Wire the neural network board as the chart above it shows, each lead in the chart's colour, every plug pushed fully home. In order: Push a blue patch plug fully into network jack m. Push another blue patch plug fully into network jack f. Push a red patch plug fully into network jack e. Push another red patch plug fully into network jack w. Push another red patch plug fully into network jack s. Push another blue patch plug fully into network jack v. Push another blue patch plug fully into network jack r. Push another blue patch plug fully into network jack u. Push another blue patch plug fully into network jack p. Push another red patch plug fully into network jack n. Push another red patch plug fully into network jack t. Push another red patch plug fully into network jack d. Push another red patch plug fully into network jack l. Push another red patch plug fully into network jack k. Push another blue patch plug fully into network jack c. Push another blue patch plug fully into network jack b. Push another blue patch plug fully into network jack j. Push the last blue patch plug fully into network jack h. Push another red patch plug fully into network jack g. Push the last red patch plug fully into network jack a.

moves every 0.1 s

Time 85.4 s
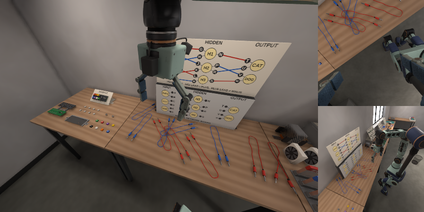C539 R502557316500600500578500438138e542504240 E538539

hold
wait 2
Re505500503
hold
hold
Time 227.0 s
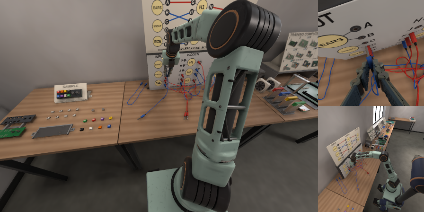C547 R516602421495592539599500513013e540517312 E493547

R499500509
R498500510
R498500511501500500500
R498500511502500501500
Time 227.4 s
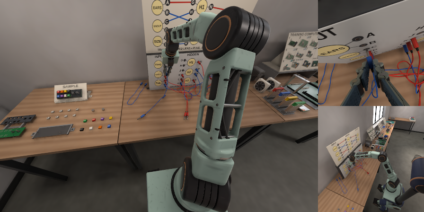C547 R515602426496592539599499512013e539519315 E493547

R498500511
R498500513502500500500
R498499513
R498499515
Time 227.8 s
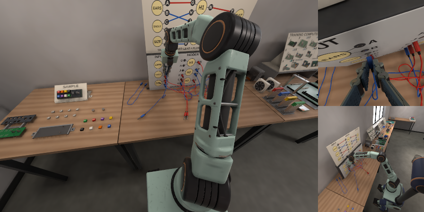C547 R514602430496592540599500512013e539521319 E493547

R498500514
R498499511
R499499507
R500499503501500501513
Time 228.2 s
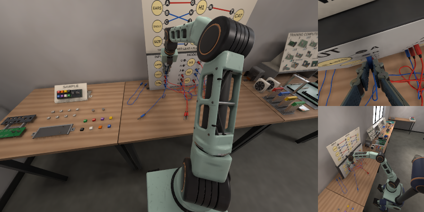C547 R514602431496592539599499512013e538523320 E493547

R500499501
R500500500501500500500
hold
R500500499
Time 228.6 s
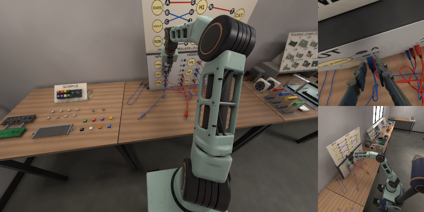C547 R514602431495592539599500512026e539522319 E493547

hold
hold
hold
hold
R501491491
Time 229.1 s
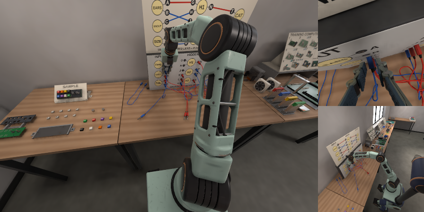C547 R514602431495592540599500512026e539522319 E493547

R502482480
R501480465500501500500
R495486456501503499500
R476497459502506499500e486479464
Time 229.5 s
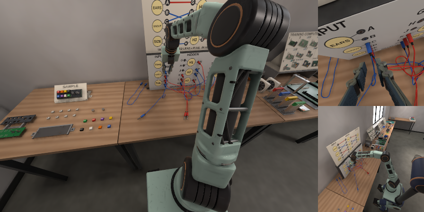C547 R514595417496591541599499510026e537512305 E493547

R456506468503509499494e478487477
R444513480504510498500e472496493
R441515489504511497500e470503506
R441519499504511498500
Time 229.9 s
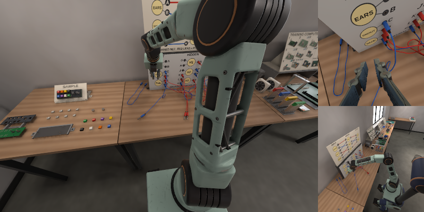C547 R495598408504589546600497498020e526509300 E493547

R445522508504511498500
R453527520505510498500
R459531531505510497500
R472534541504510497500
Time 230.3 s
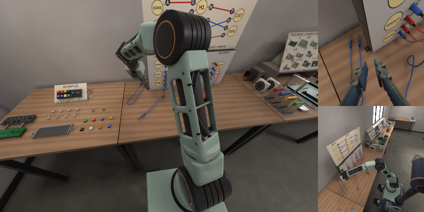C547 R472609413515585551598494481020e509521315 E493547

R483535547505509498500
R493534548504506499500
R499532546502503500500
R506529541
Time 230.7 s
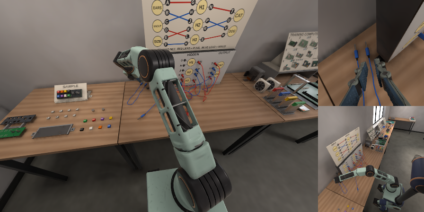C547 R465626435525582552595491469020e497543331 E493547

R509524534
R509517525
R508513518
R505506510
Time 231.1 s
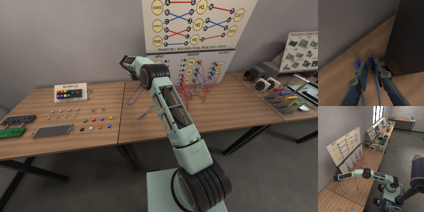C547 R468634447525582552595492469020e496556337 E493547

hold
R501499501501500500500
hold
R500501500
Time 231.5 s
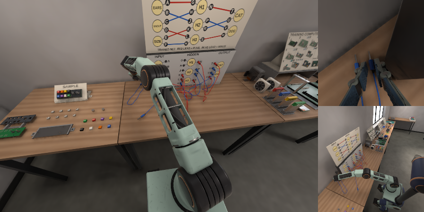C547 R468635448524581553595492469020e496557338 E493547

R501506501
R502512503
R502515503
R501514501
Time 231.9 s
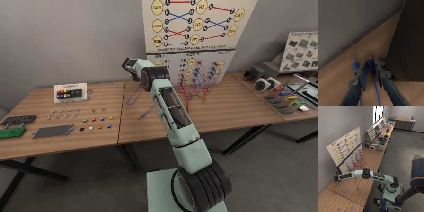C547 R469639448524581553595492469020e496559339 E493547

R500512500
R500508500
R500503500
hold
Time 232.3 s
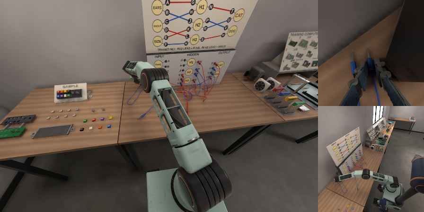C547 R469643448524581553595492469020e495560339 E493547

R500500500500500500480
hold
hold
hold
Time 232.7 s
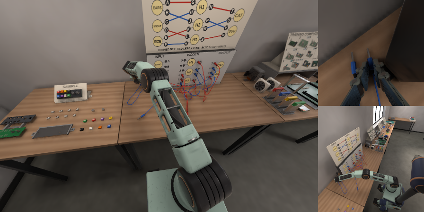C547 R469643448524581553595492469013e495560339 E493547

hold
hold
R500499499
R498491492
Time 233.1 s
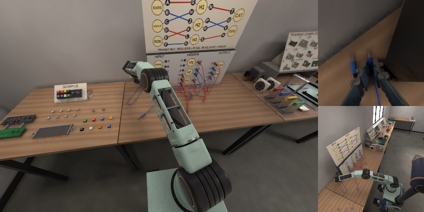C547 R469643448524581553595492469013e495560339 E493547

R495482484e503477491
R493473474e504467485
R493469466e504459479
R494466460e506456474
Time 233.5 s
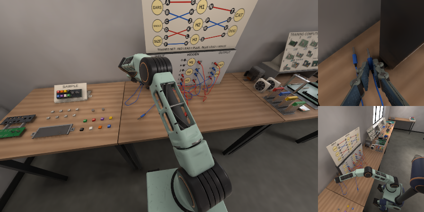C547 R466632438524581554595493469013e497545332 E493547

R497466458499498500500
R503464459499495500500
R509463460499493501500
R516464464499492501500
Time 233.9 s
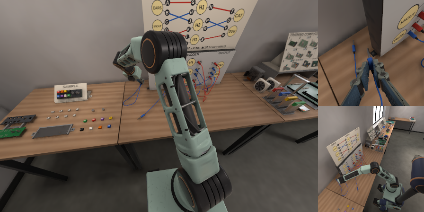C547 R467616420519581556597494476013e504525317 E493547

R521464466499491501500
R526463468499490502500
R531464472499490502500
R537467479499490501500
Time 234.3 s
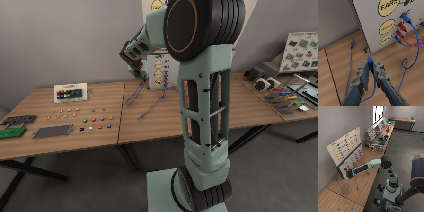C547 R478600406508581558599496491013e518509298 E493547

R542470485499491501500
R546476494499491501500
R549481502499490501500
R550488513499490502500
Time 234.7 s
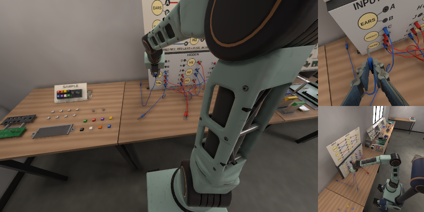C547 R495590402500582558600498503013e528504284 E493547

R546494521499491502500
R536502527500494501500
R524508527501497500500
R514509524
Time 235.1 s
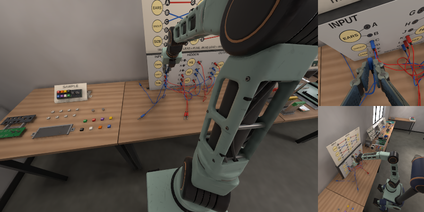C547 R514590413491582556599501515013e535506291 E493547

R508508518
R503505510
R501501503
R500499499500500500500
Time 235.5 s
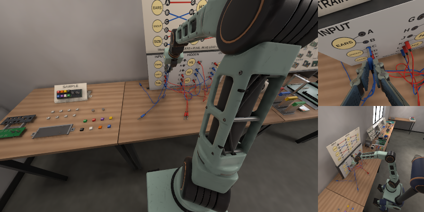C547 R516592418492582557599500515013e536507296 E493547

hold
R500500500
R500501501
R499500507499500500500
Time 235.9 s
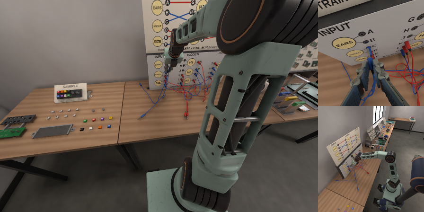C547 R516592418491582556599500515013e536508296 E493547

R497500512
R497500512
R498500509
R499499509e504505508
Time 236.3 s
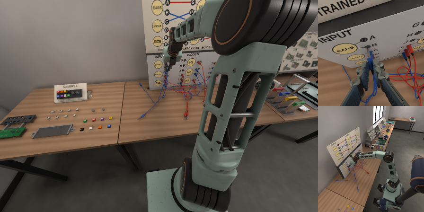C547 R515592423492583556599500515013e536510300 E493547

R499500510
R499500511501500500500
R498500511502500500500
R498500511
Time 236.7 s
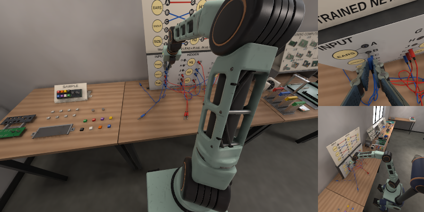C547 R515592427492582556599500515013e537512304 E493547

R498500513502500500500
R498499513
R498499515
R498500514
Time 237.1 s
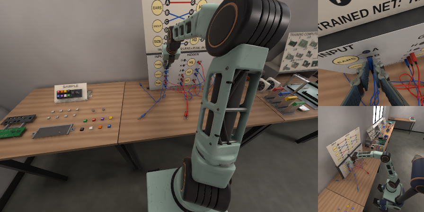C547 R514592431492582556599500515013e537513308 E493547

R498499511
R499499507502500501500
R499499503501500501513
R499499501
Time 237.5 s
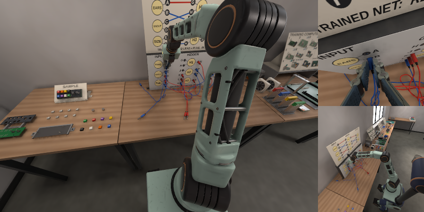C547 R514592431492583555599500515015e537514308 E493547

R499500499500500500500
R500500498
hold
hold
hold
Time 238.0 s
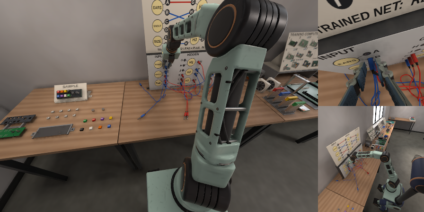C547 R514592431492583555599500515026e537514308 E493547

hold
R501492491
R502485479
R501483465500499499500
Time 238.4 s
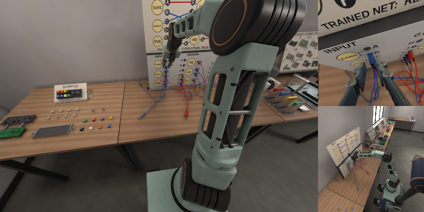C547 R515588425492583556599500515026e537511303 E493547

R496488458
R477497461498498499500
R458506468497498499500
R447513480497497498500
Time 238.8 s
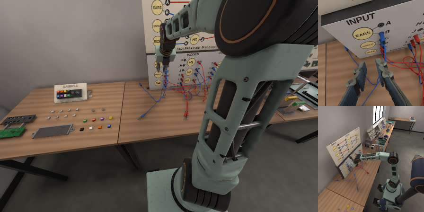C547 R502587409491584554598499518026e533505290 E493547

R445515489497497498500
R443518496496497499500
R443520502497497499500
R448524511498497499500
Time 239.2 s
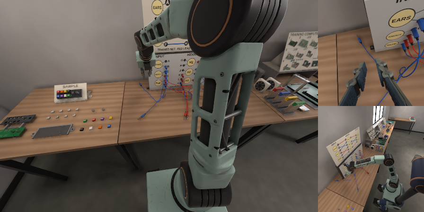C547 R477595408491586550597497522026e525508298 E493547

R453528520498497499500
R463531531497497499500
R473534539498497499500
R483536544499497499500e487541547
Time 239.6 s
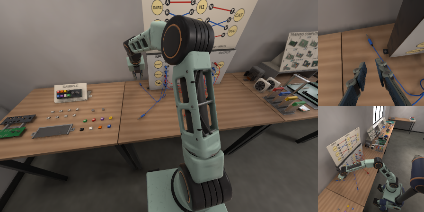C547 R462610423492589546596495526026e516521317 E493547

R487536545499497499500
R493536544
R496536539
R499531531501499501500
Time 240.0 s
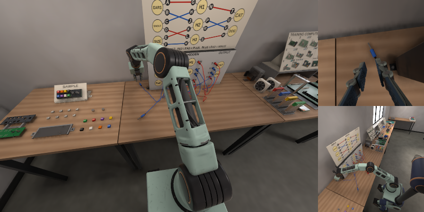C547 R459626440492590544596495528026e510542335 E493547

R501527525
R502522519
R502516514
R502508507
